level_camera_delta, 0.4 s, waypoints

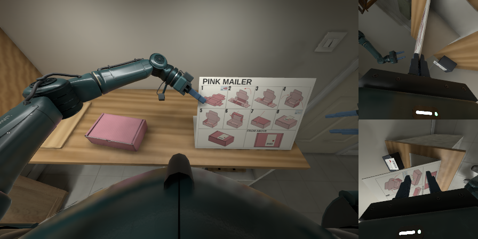R 510 339 268, -14 82 56, 20 58 -79, 40. L 89 338 385, 81 51 -30, 2 49 87, 3. Base. Head 0 50. Camera 531, 0 77 64, 100 0 0

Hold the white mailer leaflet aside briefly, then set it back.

R500500500 L494501501502500500501 B500500500 E501499
